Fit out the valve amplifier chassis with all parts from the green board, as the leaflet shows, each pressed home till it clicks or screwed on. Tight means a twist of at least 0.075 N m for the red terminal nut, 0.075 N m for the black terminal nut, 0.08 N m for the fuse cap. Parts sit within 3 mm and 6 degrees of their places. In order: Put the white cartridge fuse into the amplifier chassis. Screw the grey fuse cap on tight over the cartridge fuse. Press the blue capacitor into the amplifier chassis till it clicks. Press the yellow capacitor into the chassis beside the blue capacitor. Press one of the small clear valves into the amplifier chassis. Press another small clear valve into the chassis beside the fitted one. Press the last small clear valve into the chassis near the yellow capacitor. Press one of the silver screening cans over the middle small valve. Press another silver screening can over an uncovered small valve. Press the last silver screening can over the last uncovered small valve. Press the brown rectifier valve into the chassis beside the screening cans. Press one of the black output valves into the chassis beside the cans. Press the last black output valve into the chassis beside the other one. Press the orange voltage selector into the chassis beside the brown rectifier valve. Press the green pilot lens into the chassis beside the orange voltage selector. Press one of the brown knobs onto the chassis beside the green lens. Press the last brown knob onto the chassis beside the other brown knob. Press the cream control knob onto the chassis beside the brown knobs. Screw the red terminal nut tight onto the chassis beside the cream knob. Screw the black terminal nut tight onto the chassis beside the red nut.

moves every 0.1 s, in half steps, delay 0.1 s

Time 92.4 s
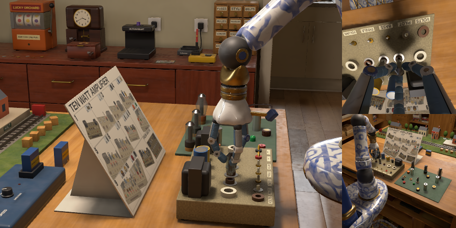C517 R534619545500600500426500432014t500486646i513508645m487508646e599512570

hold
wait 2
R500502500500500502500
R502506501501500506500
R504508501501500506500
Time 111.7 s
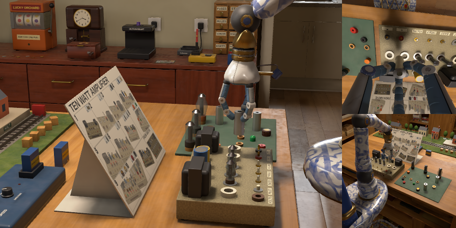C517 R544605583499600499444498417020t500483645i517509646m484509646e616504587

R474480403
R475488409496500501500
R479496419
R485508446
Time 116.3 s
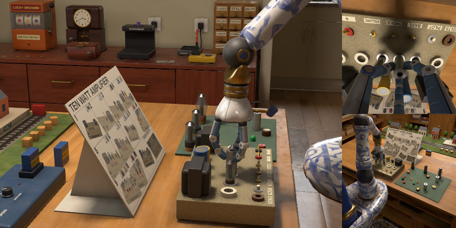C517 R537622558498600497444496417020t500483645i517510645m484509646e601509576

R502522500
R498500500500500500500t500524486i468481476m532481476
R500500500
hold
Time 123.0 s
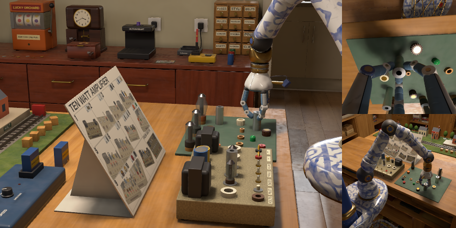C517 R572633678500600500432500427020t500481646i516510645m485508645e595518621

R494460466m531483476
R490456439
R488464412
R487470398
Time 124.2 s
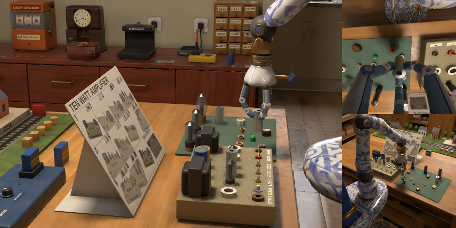C517 R563615621500600501432501427020t500482645i516510646m485509645e622503594

R484480395
R482478395
R482478395
R480478396496500501500
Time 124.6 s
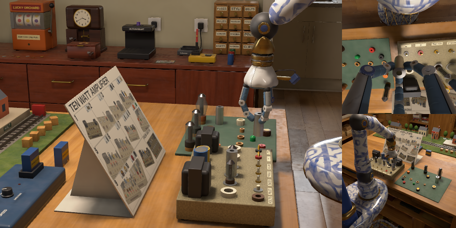C517 R560611601500600501432501427020t500482645i516510646m485509645e626502591

R476478395
R472478398
R468478399
R463478402
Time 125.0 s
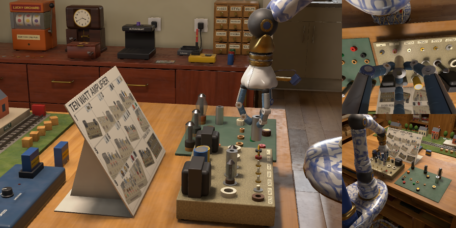C517 R553606577500600501432500427020t500482645i516510646m485509645e623502588

R457480403
R448480407
R444480410i469480475m530482476
R444488418e445518459
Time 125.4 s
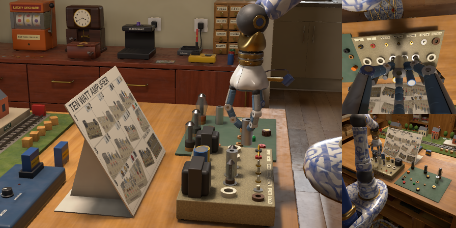C517 R543602556500600501432501427020t500482645i516510646m485509645e612505582

R448498428
R466510450
R482518477
R494512493
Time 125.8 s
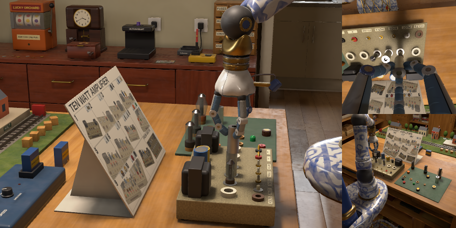C517 R535603546500600500432500427020t500482645i516510646m485509645e603508575

R497506497
hold
hold
hold
hold
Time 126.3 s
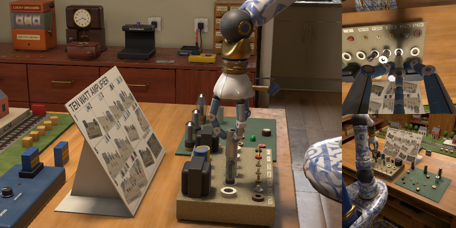C517 R534604545500600500432500427020t500482645i516510646m485509645e603509575

Ri469480475m529482477
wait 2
R500502502
R501506504
R502508501
R502510501
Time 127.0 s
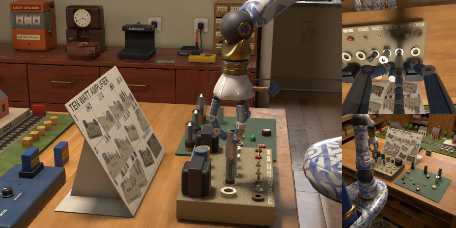C517 R535605545500600500432500427020t500482645i516510646m485509645e603509575

R500510500
R498510500
R500510500
R500510500
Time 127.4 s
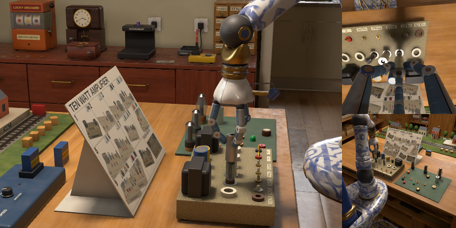C517 R535608545500600500432500427020t500482645i516510646m485509645e602509575

R500510500
R500510500
R500510500
R500510500
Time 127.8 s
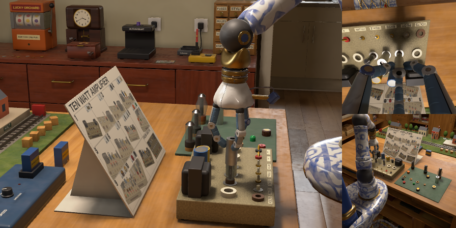C517 R535610545500600500432500427020t500482645i516510646m485509645e601509575

R502512500
R502512500
R500510500
R498510500t501525485i469479476m529482478
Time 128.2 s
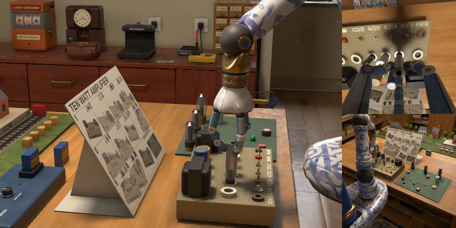C517 R535613545500600500432500427020t500482645i516510646m485509645e600510574

R500510500
R500510500
R500510502
R500510502
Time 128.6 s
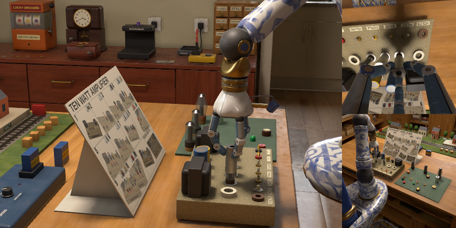C517 R535615545500600500432500427020t500482645i516510646m485509645e599510574

R500510500
R500510500
R502510500
R502510500
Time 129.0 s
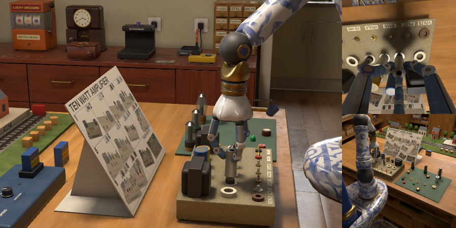C517 R535617546500600500432500427020t500482645i516510646m485509645e598511573

R500510500
R500510500t501526484i469479475
R500510500
R500510500
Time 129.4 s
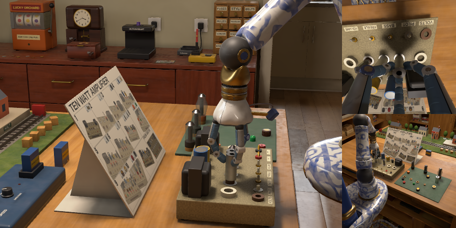C517 R535620545500600500432500427020t500482645i516510646m485509645e597512573

R500510500t501525485
R500510500
R500512500t501526484m528482479
R500512502
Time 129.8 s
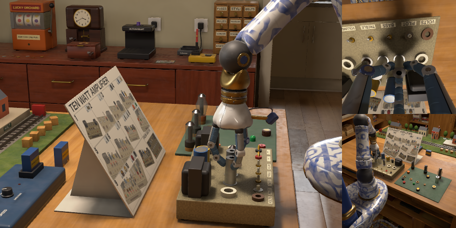C517 R534622545500600500432500427020t500482645i516510645m485509645e596512572

R502514501t501525485i468479475
R502518500
R500522500t501525485i469480476
R500500500500500500500t500524486i468481476m531482476
